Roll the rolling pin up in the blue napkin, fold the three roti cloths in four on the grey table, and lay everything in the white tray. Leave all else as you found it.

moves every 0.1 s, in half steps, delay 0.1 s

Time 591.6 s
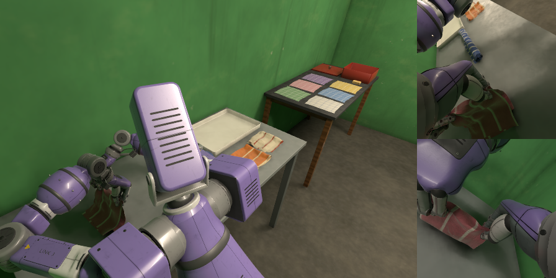C534 R398692435485597482437476426000t515536624i521550625m504548625r487547622e489665463 L424692416485597482437476426000t515462625i522447626m503449626r488452623e386650340

R519528523498500502500 L519526521
R519528521e524510507 L519528521
R519528521e522508507 L517528521
R517528521e518510503 L517528521
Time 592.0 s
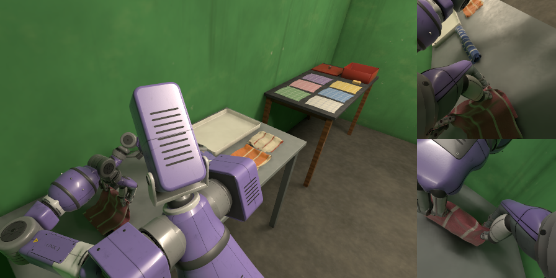C534 R401697439484597480437475426000t515536624i521550625m504548625r487547622e494668465 L427697420484597480437474427000t515462625i522447626m503449626r488452623e388653347

R515528521e516512501 L517530519
R517530521e518514501 L517530519
R517530519e518512503 L517530519
R517528519 L519528521
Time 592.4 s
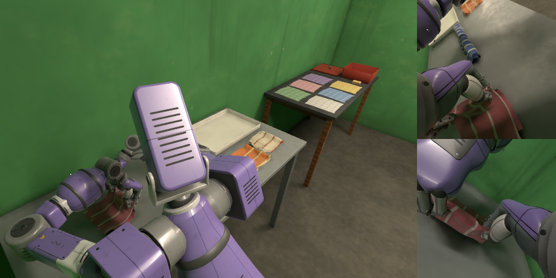C534 R405703444484597480437475426000t515536624i521550625m504548625r487547622e497670465 L431704424484597480437474426000t515462625i522447626m503449626r488452623e390655351

R517528521 L519528521
R517526519 L515524519e511506520
R515522517 L515522517
R512516512 L510516512
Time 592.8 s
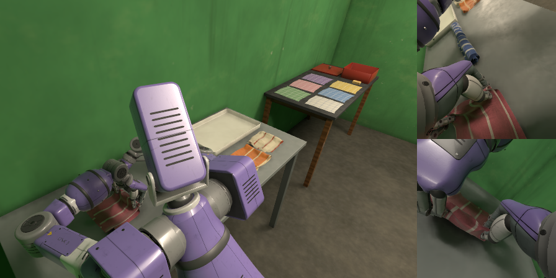C534 R408709448484597480437475426000t515536624i521550625m504548625r487547622e500672466 L435709428484597480437474427000t515462625i522447626m503449626r488452623e392658356

R508512510 L508512508
hold
hold
hold
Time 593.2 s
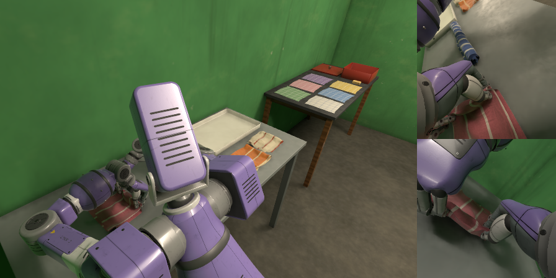C534 R410711449484597480437475426000t515536624i521550625m504548625r487547622e502673466 L436711430483597480437474426000t515462625i522447626m503449626r488452623e393659358

L500500500
R500500500500500502500t504531487i498483492m501492495r500501500 Lt504468486i498518492m502510495r500500499
R502502502t502516494i499496497m501502498r500507500 L502502502t502484493i499507496m501501497r500494500
Rt501507499i500505501m501505500 L504502502t501495499i500502499m500499499r500495499
R502502504t500497500i500509500m501511500r500511500 L504502504t501504499i502494500m499493499r500491499
R504502504t500499500i500504499m500506500r500505500 L504502504t501502499i501498499m500497499r500496499
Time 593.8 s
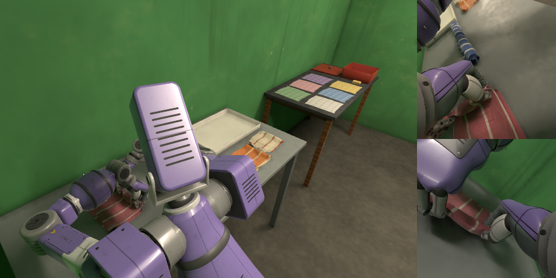C534 R410711450483597480437474426000t515538624i521553626m504552625r487552622e502674466 L436711430484597480437474426000t514461625i521446626m504446626r488447622e394659358

R504502504t500492501i500508499m500509500r500508500 L504500504t501507499i500492499m500492499r500492500
R504500504t500498500i500502500m500502500r500502500 L504500504t500503500i500498500m500498500r500498500
R506500504t500493500i500506500m500506500r500507500 L504500506t500507500i500494500m500494500r500493500
R506500506t500498500i500501500m500501500r500502500 L506500506t500504500m500497500r500496500
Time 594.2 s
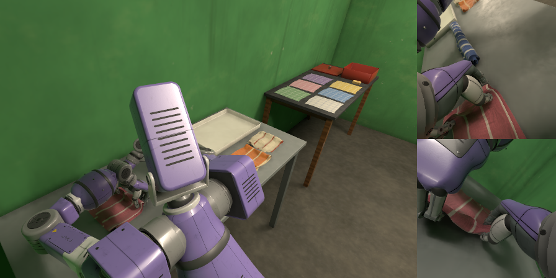C534 R411711451483597480438474426013t515533625i521561625m504561625r487560622e503674466 L437711431484597480437474426012t515466624i521440625m504440625r487440621e394659359

R506500506t500493500i500507500m500507500r500507500 L506500506t500508500i500492500m500492500r500491500
R506498506500500502500t500498500i500502500m500502500r500502500 L506498506t500503500i500497500m500497500r500497500
R506494508t500494500i500506500m500506500r500506500 L506494508t500505500i500495500m500495500r500495500
R508490510t500498500i500502500m500501500r500502500 L508490510
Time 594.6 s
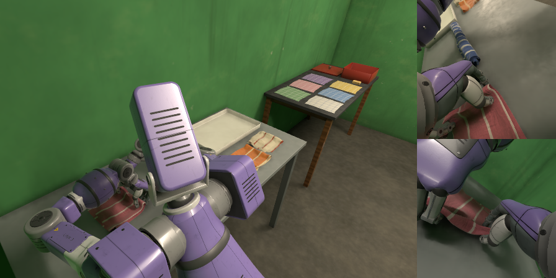C534 R412711452483597480438474426023t515528624i521566625m504566625r487566622e504674466 L438711432484597480437474426024t515473624i521434625m504433625r487433621e395659360

R510486510t500495500i500505500m500504500r500505500 L510488510t500504500i500496500m500496500r500496500
R510486510t500498500i500502500m500501500r500502500 L510484510
R512482512502500496500t500496500i500504500m500504500r500504500 L512482512504498498500t500503500i500497500m500497500r500497500
R511482514504500494500t501498500i500502500m500502500r500502500 L513480515506500496500t500503500i500497500m500497500r500497500
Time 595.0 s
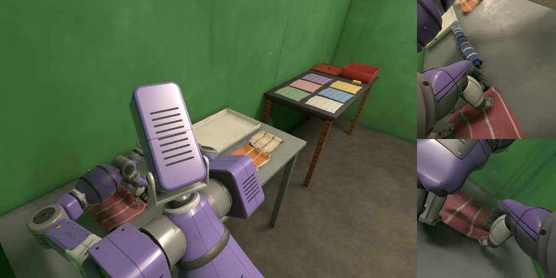C534 R414709454482596480438474426030t514524624i521570625m504569625r487570622e505673467 L440709434483597480437474426031t515476624i521430625m504430625r487429621e396658363

R510478512506500494500t501496500i500504500m500504500r500504500 L510478510508500494500t500504500i500497500m500497500r500497500
R506474506508500492500t500498500i500501500m500502500r500502500 L504472506508500492500i500497500m500497500r500497500
R500466500512500488500t500494500i500505500m500506500r500505500 L498466500512500490500t500505500i500496500m500496500r500496500
R494460494517500487500t500498500i500502500m500502500r500502500 L496462496515500487500t500503500r500497500
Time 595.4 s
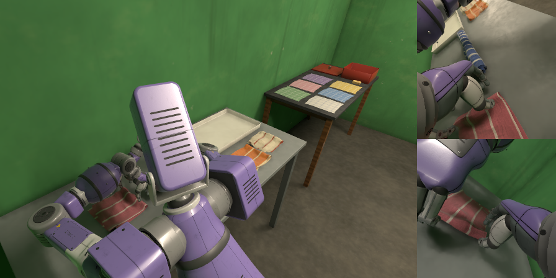C534 R416704456487598484437479425037t515521624i521573625m504573625r487574622e506669468 L442704437487598485437480425039t515480624i521426625m504426625r487426621e396658363

R492460492515500487500t500494500i500505500m500505500r500505500 L492462492515500487500t500505500i500496500m500496500r500496500
R492466492512500488500t500496500e480464503 L492468492512500488500
R496482496i500503500m500503500 L496482494
hold
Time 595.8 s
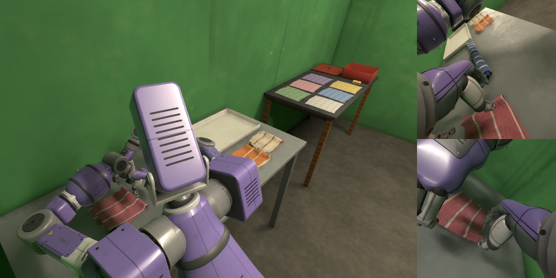C534 R415697456495600494435493424047t515516624i521578625m504578625r487579622e502662469 L441697436495600495436493424048t515485624i521422625m504422625r487421621e393658357

hold
R500500500
L500500500
hold
hold
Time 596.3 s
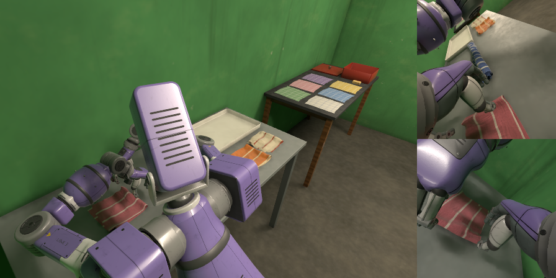C534 R415696455496600495436494424049t515514624i521579625m504579625r487580622e501661469 L441696436496600496436494424050t515486624i521421625m504421625r487421621e392658356

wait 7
R494508494502500498500 L494508494502500498500
R491516486504500496500t500501500i500499500m500499500r500499500 L487516485504500496500t500498500r500501500e487508469
R485524479506498496500 L479524477506500494500t500499500i500501500m500501500
R483530477506500496500t500502500 L477528473506500494500i499500500m501500500
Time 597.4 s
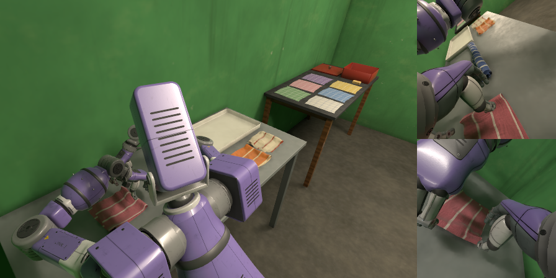C534 R414698454498600497435496424049t515515624i521579625m504579625r487579622e500662469 L439698434498600497436497424049t515485624i521421625m504421625r487421621e391659353

R483532479504500496500t500501500 L481532477i500501500m500501500
R487534485504500496500 L485534483502500498500
R492532492 L490532490
R496532494 L494532494
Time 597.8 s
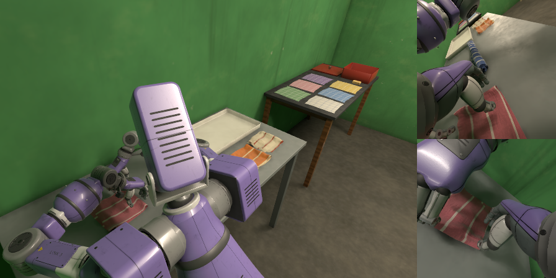C534 R411705450500600500436501423047t515516624i521578625m504578625r487579622e496664467 L436705430500600500436500424048t515485624i521422625m504422625r487421621e390663346

R498532496 L498532498
R498530498 L498532498
R498524500 L498526500
R498518500 L500518500
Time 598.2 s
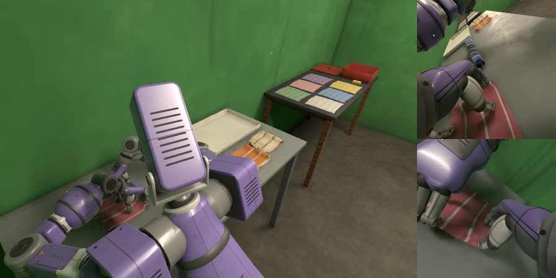C534 R410711449500600501436501423047t515516624i521578625m504578625r487579622e496667466 L435711429500600500436500424048t515485624i521422625m504422625r487421621e390667344

R500512498 L502510500
hold
hold
hold
R500500500 L498502500
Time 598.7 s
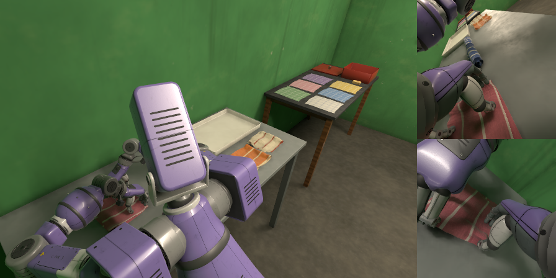C534 R410713449500600501436501423047t515516624i521578625m504578625r487579622e496668466 L435713429500600500436500424048t515485624i521422625m504422625r487421621e391668344

R500504500 L500504500
R500506500 L500506500
R500508500 L500508500
R500506500 L500508500
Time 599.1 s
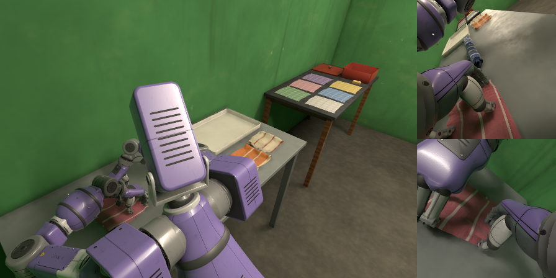C534 R410714449500600501436500423047t515516624i521578625m504578625r487579622e496668465 L435714429500600500436500424048t515485624i521422625m504422625r487421621e391669343

R500508500 L500510500
hold
R500508502
Lt500499501i499499501m500499501
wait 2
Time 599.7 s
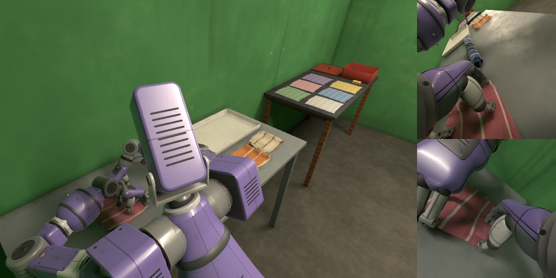C534 R410714449499600500436500423047t515516624i521578625m504578625r487579622e496669465 L436714429500600501436501424047t515485624i521423625m504423625r487421621e391669343

L498508500t501499500i500498500m501499501
Rm500501501
R500508502500500498500i499501500 Lt501499500m501498501
R500508502498500500500 Lt501499500m500498501
Rt500505500i500495500m500496500r500495500 L500508500500500500500t500494500i500505500m500505500r500505500
R502508502m500496500
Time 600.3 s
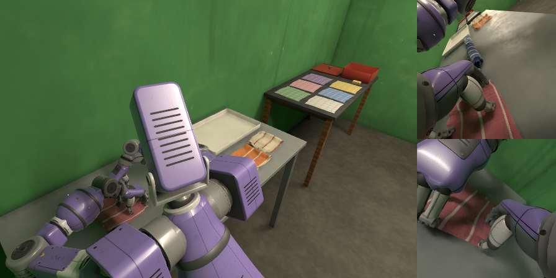C534 R410714449499600499436498423046t515516624i521578625m504577625r487579622e496669465 L435714429500600501436501423047t515484625i521422625m504423625r487422621e391669343

Rm500496500r500495500 Li500505500m500505500r500505500
Rt500504500i500495500m500496500r500494500 L498508498498500500500t500495500i500505500m500505500r500505500
Rt500504500i500495500m500496501r500494500 Lt500495500i500505500m500505500r500505500
Rt500505500i500495500m500496501r500494500 L498506500t500494500i500505500m500505500r500505500
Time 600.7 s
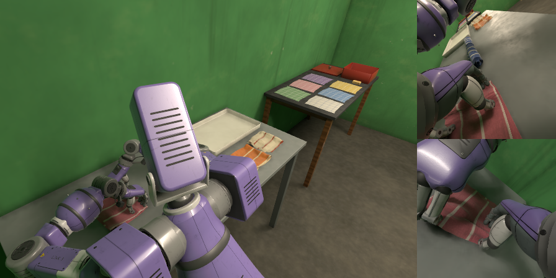C534 R410714449499600499436498423037t515520625i521573625m504572625r487571622e496669465 L436714429501600501436501423037t515480625i521428625m504429625r487429621e391669343

R500510502t500505500i500495500m500496500r500494500 Lt500494500i500505500m500505500r500505500
Rt500505500i500494500m500495500r500494500 L500508500t500494499i500505500m500505500r500505500
R502510502t500506500i500494500m500495500r500494500 Lt500493499i500506500m500505500r500505500
Ri500494499m500495500r500494500 Lt501493500i500506500m500505500r500505500
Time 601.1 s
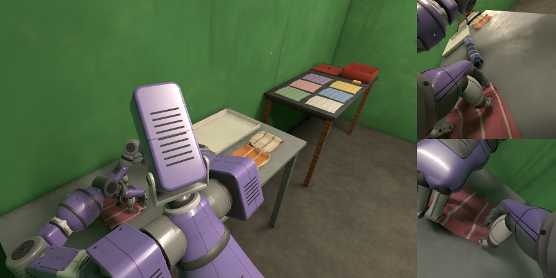C534 R410714449499600499436498423028t515524625i521568626m504568625r487564622e496669465 L436714429501600501436501423026t514475625i521434626m504435625r487435621e391669343

R502508502t500506499i500493499m500495500r500494500 Li500506500m500504500r500505500
Rt500507499m500495500r500494500 Lt500496500i500506500m500504500r500505500
Ri500496500m500496500r500494500 Lt500494499i500506499m500505500r500505500
Rt500505500i500496500m500496500r500494500 Lt500493499i500507499r500505500
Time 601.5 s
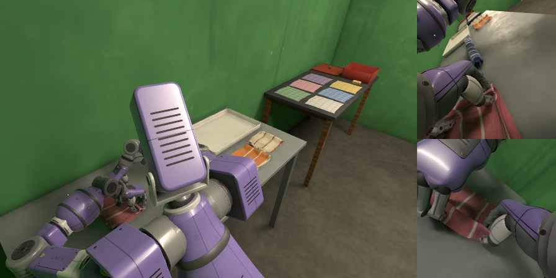C534 R410714449499600499436499423016t515530624i521562625m504561625r487556622e496669465 L436714429501600501436501423016t515470625i521440626m504439625r487441622e391669343

R502510500t500505500i500496500m500496500r500494499 Li500506500m500505500r500505500
Rt500505500i500495500m500496500r500494499 Lt501499500i500504500m500505500r500505500
Rt500506500i500495500m500496501r500495500 Li500499500m500505500r500505500
R500508502t501507500i500495500m500496501 Lm500505500r500506500
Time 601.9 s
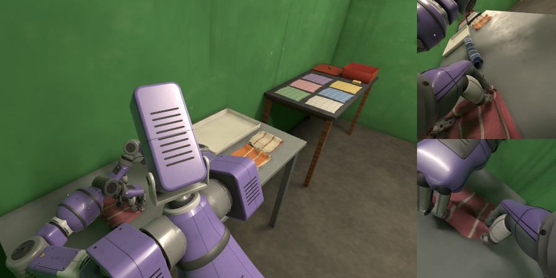C534 R410714449499600499436499423009t514533625i521558626m504557625r487549621e496669465 L436714429501600501436501423007t515467625i521445626m504445625r487447622e391669343

Rt501508499i500494500m500495500 Lm500505500r500506500
Rt501509499i500494500m500494500 Lm500505500
Rt500505499i500493499m500494500 Lm500505500
Ri500498499m500493499 Lt501491498i500504499m500501499r500500499
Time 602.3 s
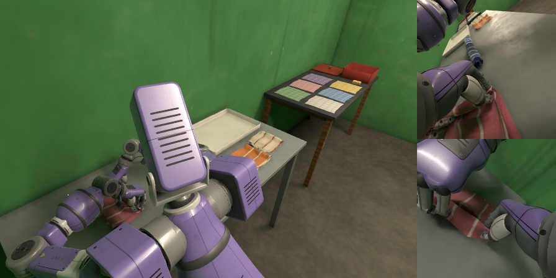C534 R410714449499600499436498423003t515535626i521554627m504553626r487547622e496669465 L436714429501600501436501424007t515469625i521443626m504450625r487452622e391669343

Rt501518494i499490496m500495497 Lt502478493i500511496m500504497
R502510502t503531488i498484493m501492495 Lt504468487i499517493m500507496
Rt505541481i498480490m501490494 L498508500t504468485i499517492m501509495
R502508502
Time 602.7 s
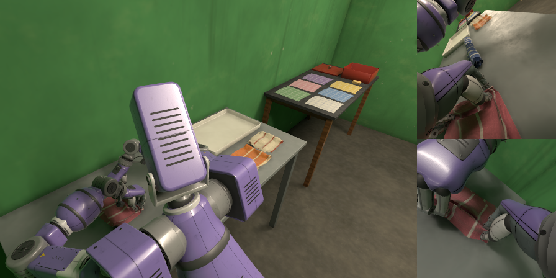C534 R410714449499600499436499423000t514535626i521549625m504551626r487547622e496669465 L436714429501600501436501424001t515463624i521446625m503449625r487451622e391669343

Lm501510495r501502500
Ri498479490 Li494514493
Lt503468485i492513494
Lm501511495
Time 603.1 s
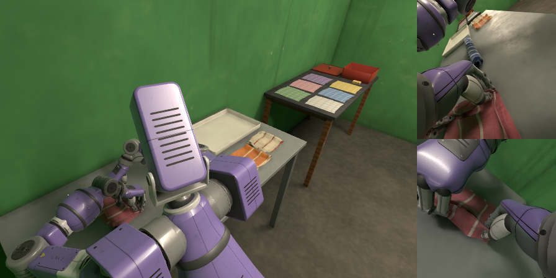C534 R410714449499600499436499423000t514537626i521552626m503552626r487547622e496669465 L435714429500600501436501423000t516464624i527448624m504449625r487451623e391669343

Li495515493
Li500517492
hold
hold
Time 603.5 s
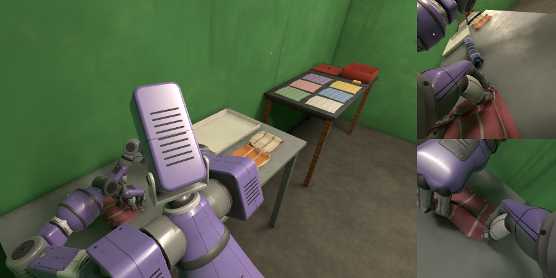C534 R410714449499600499436499423000t514537626i522551626m503552626r487547622e496669465 L435714429500600501436501423000t516463624i519447625m506450625r488452622e391669343

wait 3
R500504500 L498504498
R500500500 L498500498498500500500
R500494500 L498494498
R498486500 L500484498
R498480498 L500478496
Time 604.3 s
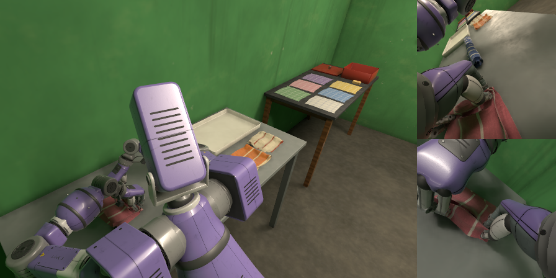C534 R410713449499600499436499423000t514537626i522551626m503552626r487547622e496669465 L435714429500600500436501424000t516463624i517447624m506450625r488452622e391669343

R496476498502500498500 L498476496498500500500
R496474498 L496474496
R494472496 L496470498
R492468494 L494466496
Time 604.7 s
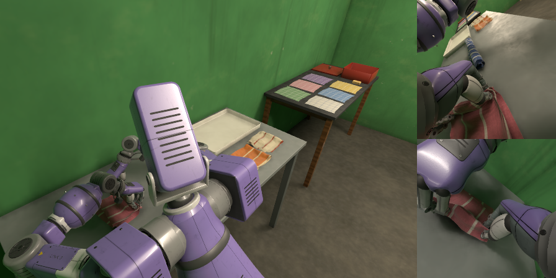C534 R409708449500600500436500423000t514537626i522551626m503552626r487547622e495666466 L435709428500600500436500424000t516463624i517447624m506450625r488452622e390666343

R490462492 L490462492
R488460492 L486460489
R486458489 L486458487
R484454487 L486456489
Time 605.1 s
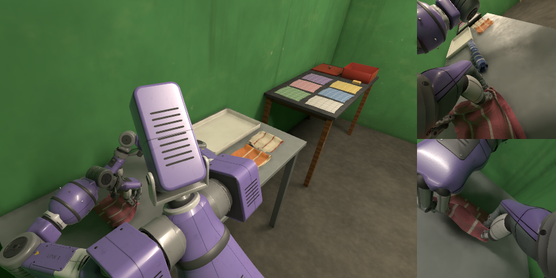C534 R408701447500600500436500423000t514537626i522551626m503552626r487547622e493663466 L433701427500600500436500424000t516463624i517447624m506450625r488452622e389663342

R484452487 L486454489
R486452491 L484452491
R486454493e484470497 L486452491e492468494
R488452494 L488454496
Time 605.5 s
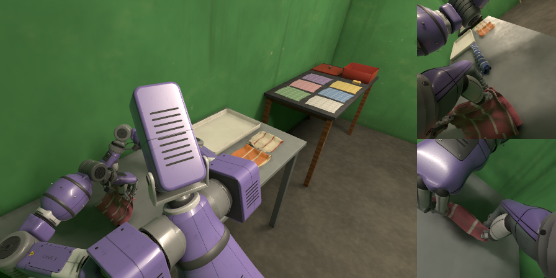C534 R405692445500600500436500423000t514537626i522551626m503552626r487547622e489659465 L430692425500600500435500424000t516463624i517447624m506450625r488452622e387659340

R490454498 L490454498
R490454500 L490452500
R490454500 L490454500
R488452500 L488452502
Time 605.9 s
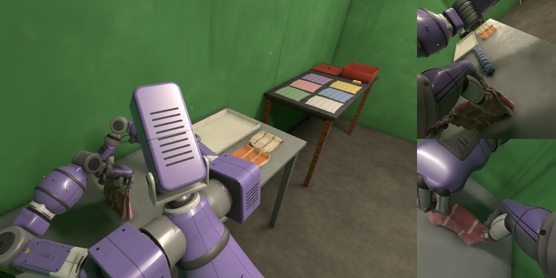C534 R402682444500600500436500423000t514537626i522551626m503552626r487547622e486653464 L428682424500600499436500424000t516463624i517447624m506450625r488452622e386653340

R488452502 L488452502
R488450504 L490450504
R490454506 L490456504
R490460506 L490460506
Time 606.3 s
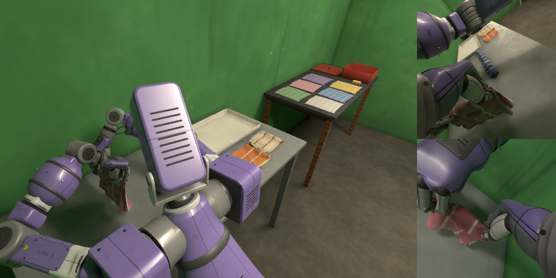C534 R400672444500600500436500423000t514537626i522551626m503552626r487547622e482648462 L426672424500600499435500424000t516463624i517447624m506450625r488452622e386648342

R494470504 L492470504
R496478502 L496480504
L498490502
hold
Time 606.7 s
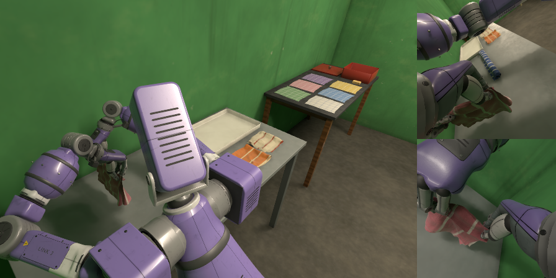C534 R399666445500600500436500423000t514537626i522551626m503552626r487547622e479643461 L424666425501600499435500424000t516463624i517447624m506450625r488452622e386645343

L500500500
hold
hold
hold
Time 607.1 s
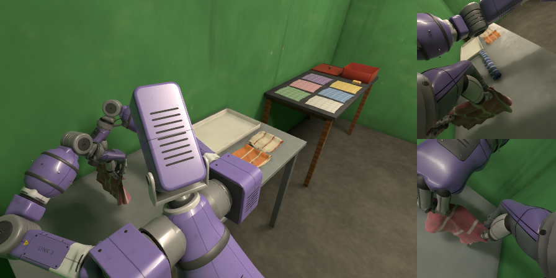C534 R399665445500600500436500423000t514537626i522551626m503552626r487547622e479643461 L424665425500600499436500424000t516463624i517447624m506450625r488452622e387645343

hold
hold
hold
hold
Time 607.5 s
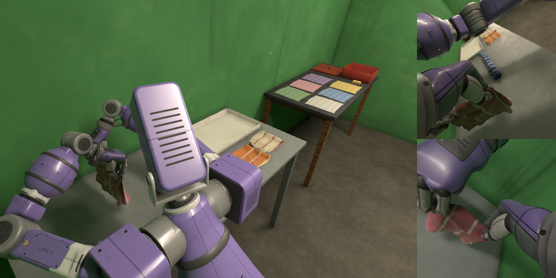C534 R399665445500600500436500423000t514537626i522551626m503552626r487547622e479643461 L424665425500600499436500424000t516463624i517447624m506450625r488452622e387645343

hold
B500498500
B500496500
B500494500
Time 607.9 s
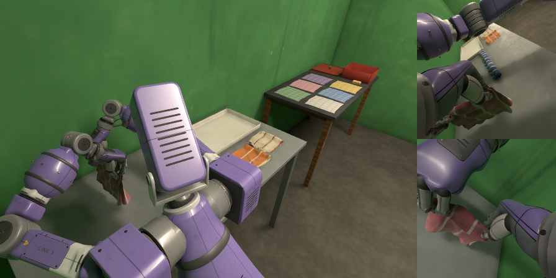C534 R399665445500600500436500423000t514537626i522551626m503552626r487547622e479643461 L424665425501600499436500424000t516463624i517447624m506450625r488452622e387645344

B500491500
B499488500
B499486500
B499484500
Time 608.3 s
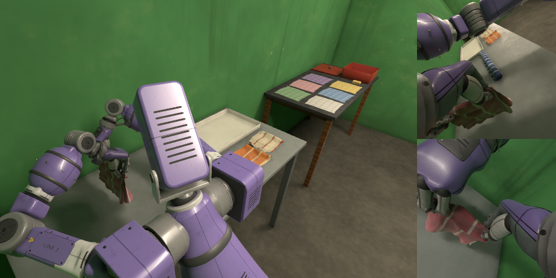C534 R401665448500600500436500423000t514537626i522551626m503552626r487547622e482643463 L426665428501600499436500424000t516463624i517447624m506450625r488452622e389645346

B500481501
B500479501
R500500502 B500476500
B499474500
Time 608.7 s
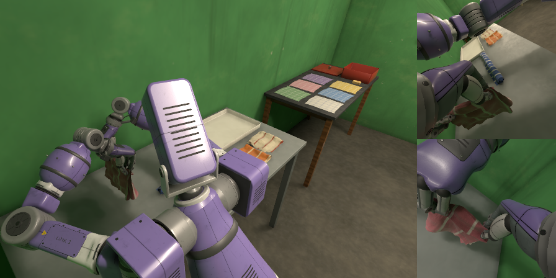C534 R406665453500600500436500423000t514537626i522551626m503552626r487547622e486643469 L431665433501600500436500423000t516463624i517447624m506450625r488452622e394645351

B499473500
B499471501
B499470501
B499467501
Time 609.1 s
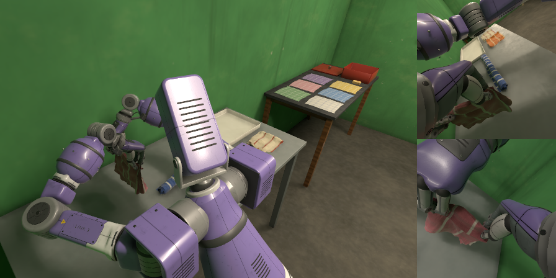C534 R412665460500600500436500423000t514537626i522551626m503552626r487547622e494643477 L438665440500600499436500423000t516463624i517447624m506450625r488452622e401645360

B499466500
B500464500
B500463500
B499461501
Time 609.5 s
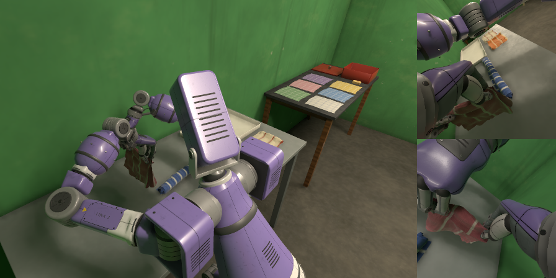C534 R422665472500600500436500423000t514537626i522551626m503552626r487547622e503643487 L448665451500600499436500423000t516463624i517447624m506450625r488452622e411645370

B499461501
B499460501
B499459500
B499458500
